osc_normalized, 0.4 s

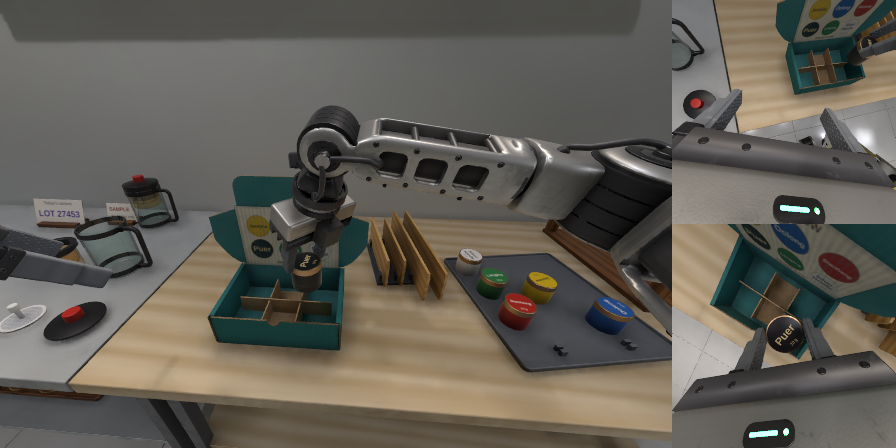R 468 29 165, 28 21 -94, 60 -80 0, 51. L 380 294 237, 55 -32 -77, -50 -86 0, 110. Base. Camera 131 -5 417, 87 -5 -49, -5 -100 0

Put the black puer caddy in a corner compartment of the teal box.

[0.018, 0.541, -0.046, 0.003, -0.006, 0.085, 0.13, 0.000, 0.000, 0.000, 0.000, 0.000, 0.000, -1.00, 0.000, 0.000, 0.000]
